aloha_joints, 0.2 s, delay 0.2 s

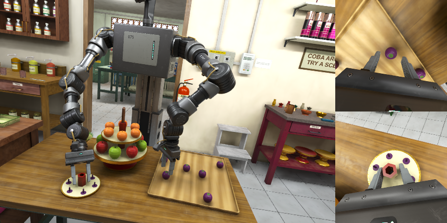R joints 43 9 -79 51 -16 -15 -125, 621 -11 30, 48 46 -74, 69 -72 0, 44. L joints 72 37 -125 95 -45 -18 -80, 426 304 61, 0 0 -100, -72 -69 0, 59. Torso joints 877. Base. Camera 1208 440 578, -94 -20 -29, -25 96 13
[1.265, 0.638, -2.185, 1.659, -0.786, -0.308, -1.405, 0.54, 0.759, 0.157, -1.380, 0.889, -0.284, -0.266, -2.188, 0.40, 0.877, 0.000, 0.000, 0.000]

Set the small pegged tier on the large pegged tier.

[1.265, 0.638, -2.185, 1.659, -0.786, -0.307, -1.405, 0.54, 0.759, 0.155, -1.380, 0.885, -0.284, -0.265, -2.188, 0.00, 0.877, 0.000, 0.000, 0.000]
